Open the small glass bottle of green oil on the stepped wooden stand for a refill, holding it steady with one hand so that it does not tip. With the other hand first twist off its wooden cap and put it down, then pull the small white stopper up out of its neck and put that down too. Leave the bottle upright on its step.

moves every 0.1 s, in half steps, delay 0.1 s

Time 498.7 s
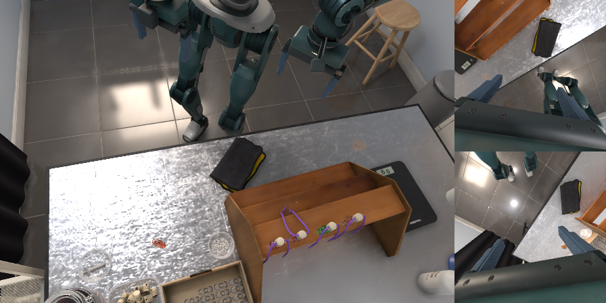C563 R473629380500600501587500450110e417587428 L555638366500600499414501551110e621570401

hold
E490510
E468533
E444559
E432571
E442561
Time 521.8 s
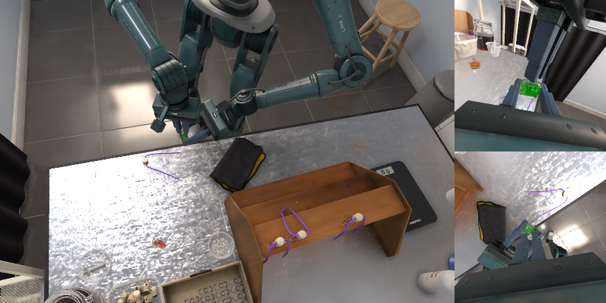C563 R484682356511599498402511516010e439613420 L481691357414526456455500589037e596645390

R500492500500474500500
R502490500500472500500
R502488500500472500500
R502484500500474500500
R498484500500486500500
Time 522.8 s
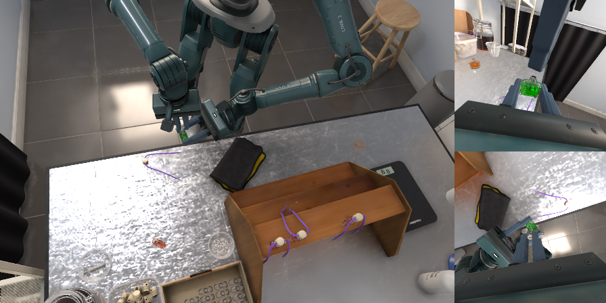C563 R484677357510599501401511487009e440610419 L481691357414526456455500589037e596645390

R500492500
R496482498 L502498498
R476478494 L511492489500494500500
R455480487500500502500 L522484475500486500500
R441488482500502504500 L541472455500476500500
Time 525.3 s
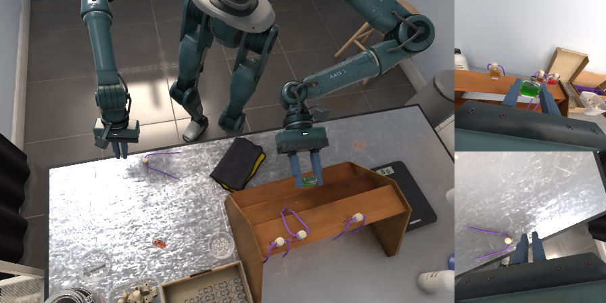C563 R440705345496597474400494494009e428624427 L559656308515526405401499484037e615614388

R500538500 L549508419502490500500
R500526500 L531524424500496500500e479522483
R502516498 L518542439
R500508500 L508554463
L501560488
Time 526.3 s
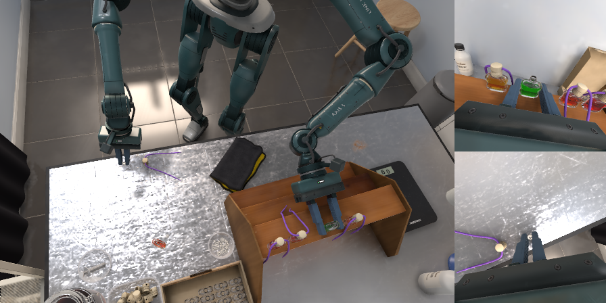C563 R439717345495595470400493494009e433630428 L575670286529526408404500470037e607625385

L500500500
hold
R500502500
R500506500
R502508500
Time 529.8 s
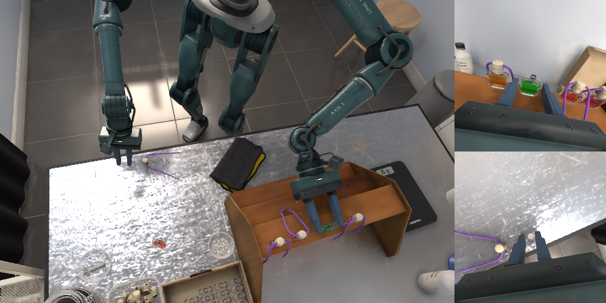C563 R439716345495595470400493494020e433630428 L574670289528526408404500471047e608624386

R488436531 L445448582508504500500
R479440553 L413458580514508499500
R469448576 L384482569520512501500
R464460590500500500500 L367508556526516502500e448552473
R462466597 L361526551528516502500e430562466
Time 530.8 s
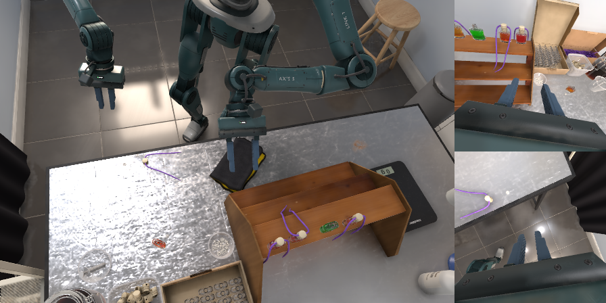C563 R425691382495595469400493495020e390610457 L520668323510557419401505491047e588639379

R470476572 L372552562526516502500e398540496
R481484549 L376552564526514502500e398536504
R490494525 L376552566526516502496e396530510
L376550570526516502490e399526516
R498500500 L376548572526516502500e399520522
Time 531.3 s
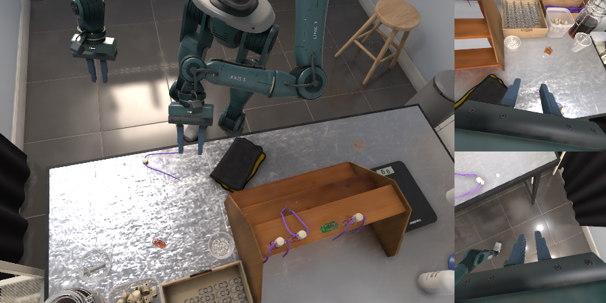C563 R419686398495595469400493494020e383605474 L486682340499575434400504506040e561649379

L380550570526516502496e401514526
L395560555522514503500e416508527
L416570533516510503500
L450574503510506501500
L477570483504502502500
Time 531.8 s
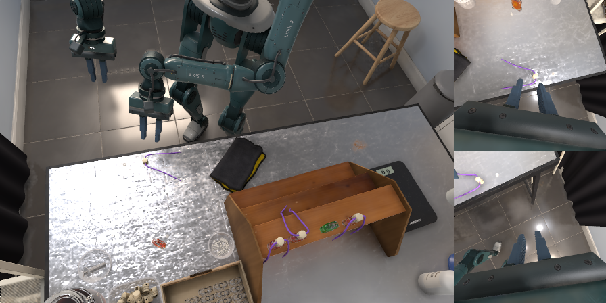C563 R418686399495595470400493495020e383605474 L457697356492587452402501518030e537652386

L495556478
L499538484
L501518490
hold
L502500498
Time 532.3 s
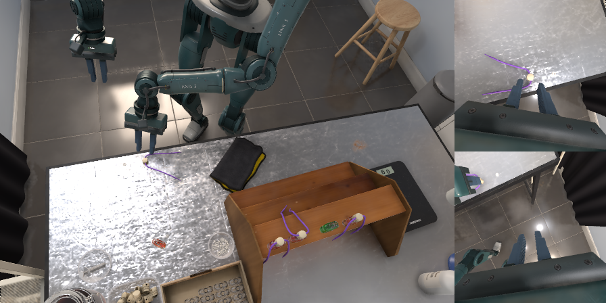C563 R418686399495595470400493494020e383605474 L454710353491588453402500520030e533653389

hold
L502502498500500500497
L500510496500500500497
L497518490
L495528486
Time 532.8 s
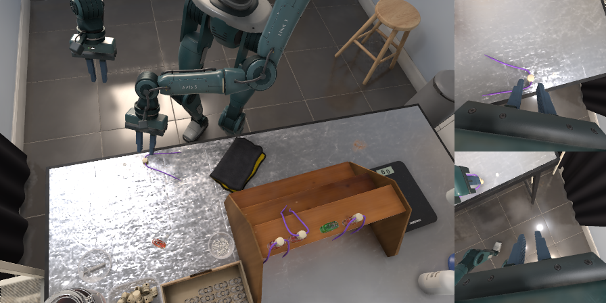C563 R418686399495595470400493494020e383605474 L454711352491588453402500520027e533654389

L495530484
L497528484
L499522486
L500512492
hold
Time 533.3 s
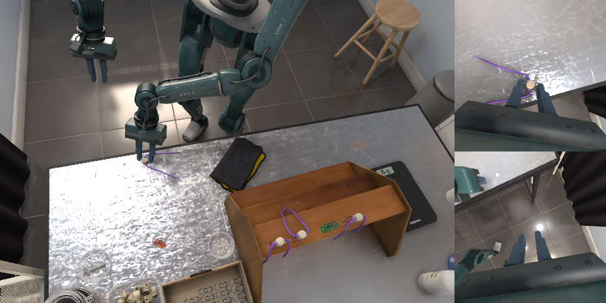C563 R418686398495595470400493494020e383605474 L453718348491588453402500520027e530653390

L498500500
L500500500500500500473
L500500500
hold
hold
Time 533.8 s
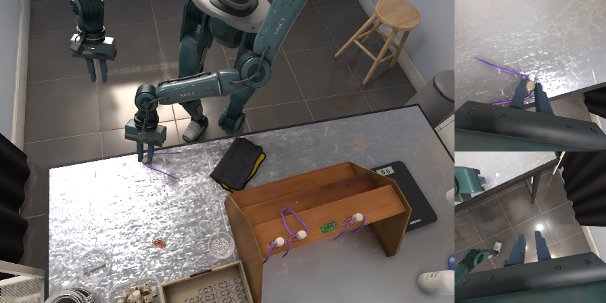C563 R418686398495595470400493494020e383605474 L453719348491588453402500520017e529653390

hold
hold
L502482502
L504460506
L508432507e525490476
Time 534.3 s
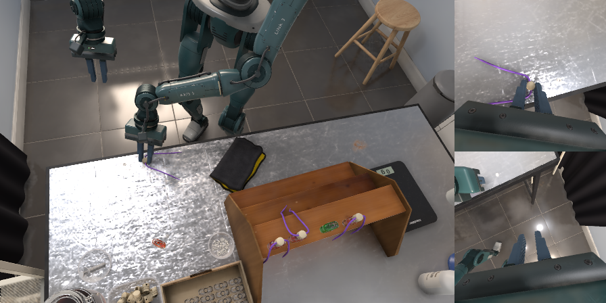C563 R418686398495595470400493494020e383605474 L453717348491588453402500520017e530653390

L513410509
L513396511
L515392511
L524392504500496498500
L536390496500492498500e516474469
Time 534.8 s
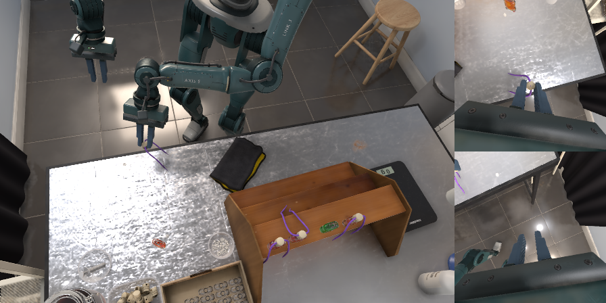C563 R418686399495595470400493494020e383605474 L456694351490588453402499520017e536650384

L555392483502484500500e522472465
L572398469502476500500e528472466
L587404454500468498500
L597412446500464498500
L605418443500462498500e555448454
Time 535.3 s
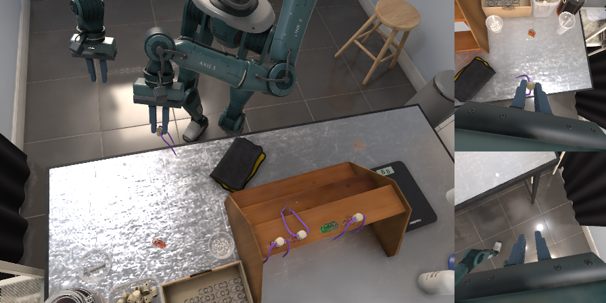C563 R418686399495595470400493494020e383605474 L469669346496588453400499506017e543644375

L609424443500460498500e578408437
L615430441500458500500e590390440
L619436440502456500500e592400460
L621446444502454500500e585416479
L623452444502454500500e580426491
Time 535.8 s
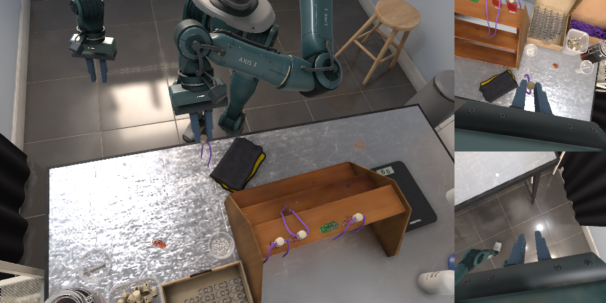C563 R418686399495595470400493494020e383605474 L501647328516588455406500467017e562622363

L627460446500452500500e576440501
L625464448500450500500e563450506
L627466448500448500500e559452510
L627470448500448500500e549456511
L623476444500452498500e539450510
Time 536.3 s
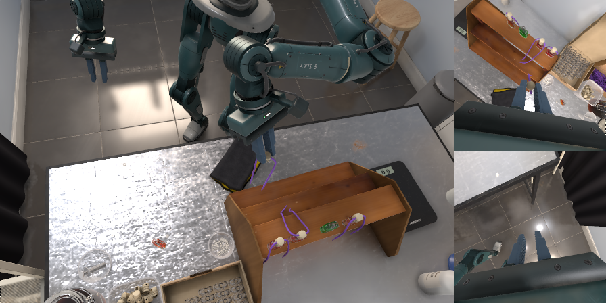C563 R418686398495595470400493494020e383605474 L534636314534588467430500429017e581606363

L608484439498458494500e520454505
L590490428493468490500e496472496
L569500418491480487500e473486488
L549506413491492483500
L535512414491498481500
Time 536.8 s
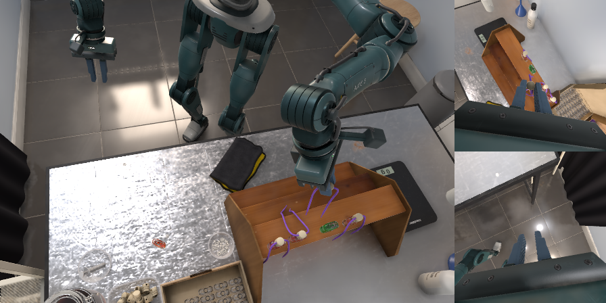C563 R418686399495595470400493494020e383605474 L560632298547585478457501410017e584597363

L525522418489500479500
L518536429489502481500
L507552453491504483500
L497564480493502484500
L490572497495502488500
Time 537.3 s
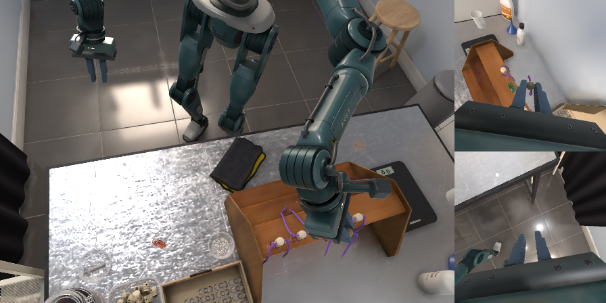C563 R418686398495595470400493495020e383605474 L569640277562573473460500408017e569599359

L488572507
L487566523502502506500
L484560539507500518500
L483554553512500527500
L482548559516500533500
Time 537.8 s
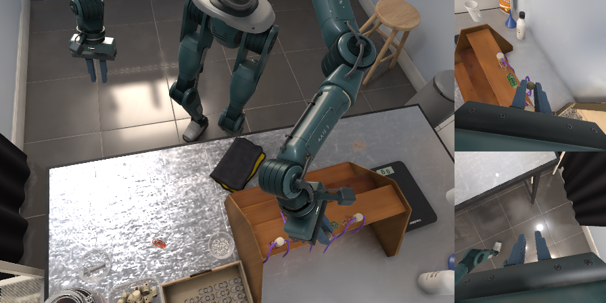C563 R418686398495595470400493494020e383605474 L566657281562573472459500409017e571608360

L485546553514500529500
L489546541511500523500
L491538523507500514500
L496526506
L498514500
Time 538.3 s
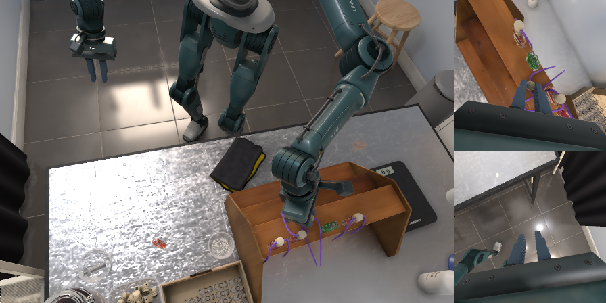C563 R418686399495595470400493495020e383605474 L563669293544588481459500409017e582612364

hold
L500500500
hold
hold
hold
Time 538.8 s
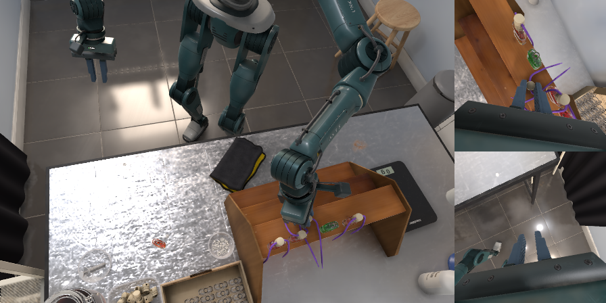C563 R418686399495595470400493494020e383605474 L563671293544588481459500409017e582613364

L500504500
L500506500
L500508500
L500508500
L500510500
